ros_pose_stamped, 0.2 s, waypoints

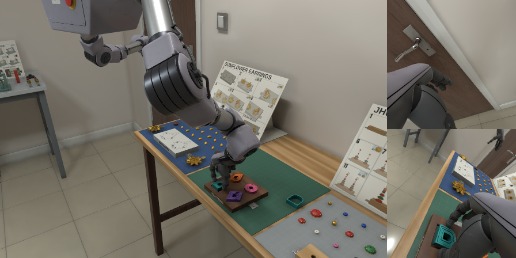R 150 -362 32, -1 -1 -100, 43 90 -1, 23, tips 16 20 125, 23 73 125, 5 43 72, -11 40 64, -27 38 58. L 593 425 159, 0 0 -100, -100 0 0, 96, tips 15 12 123, 26 -105 124, 5 -106 125, -16 -106 122, -40 -102 103. Base. Camera -482 -837 614, 66 61 -44, 67 -74 -3
right_pose: {position: {x: 0.1497, y: -0.3617, z: 0.0321}, orientation: {x: -0.219, y: -0.976, z: 0.005, w: 0.001}}
right_gripper: {position: 0.0233}
right_thumb: {thumb_x: 0.0156, thumb_y: 0.0199, thumb_z: 0.1245}
right_index: {index_x: 0.0228, index_y: 0.0730, index_z: 0.1255}
right_middle: {middle_x: 0.0050, middle_y: 0.0434, middle_z: 0.0722}
right_ring: {ring_x: -0.0113, ring_y: 0.0401, ring_z: 0.0641}
right_little: {little_x: -0.0271, little_y: 0.0376, little_z: 0.0582}
left_pose: {position: {x: 0.5925, y: 0.4248, z: 0.1585}, orientation: {x: -0.707, y: 0.707, z: 0.000, w: 0.000}}
left_gripper: {position: 0.0960}
left_thumb: {thumb_x: 0.0150, thumb_y: 0.0120, thumb_z: 0.1231}
left_index: {index_x: 0.0259, index_y: -0.1054, index_z: 0.1244}
left_middle: {middle_x: 0.0050, middle_y: -0.1062, middle_z: 0.1253}
left_ring: {ring_x: -0.0161, ring_y: -0.1063, ring_z: 0.1217}
left_little: {little_x: -0.0397, little_y: -0.1020, little_z: 0.1032}
base: {forward: 0.0000, left: 0.0000, turn_left: 0.000}

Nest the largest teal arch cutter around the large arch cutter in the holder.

right_pose: {position: {x: 0.1505, y: -0.3638, z: 0.0448}, orientation: {x: -0.217, y: -0.976, z: 0.005, w: 0.001}}
right_gripper: {position: 0.0246}
right_thumb: {thumb_x: 0.0146, thumb_y: 0.0180, thumb_z: 0.1245}
right_index: {index_x: 0.0227, index_y: 0.0746, index_z: 0.1255}
right_middle: {middle_x: 0.0050, middle_y: 0.0433, middle_z: 0.0737}
right_ring: {ring_x: -0.0115, ring_y: 0.0399, ring_z: 0.0652}
right_little: {little_x: -0.0273, little_y: 0.0375, little_z: 0.0584}
left_pose: {position: {x: 0.5927, y: 0.4244, z: 0.1586}, orientation: {x: -0.707, y: 0.707, z: 0.000, w: 0.000}}
base: {forward: 0.0000, left: -0.0001, turn_left: 0.000}
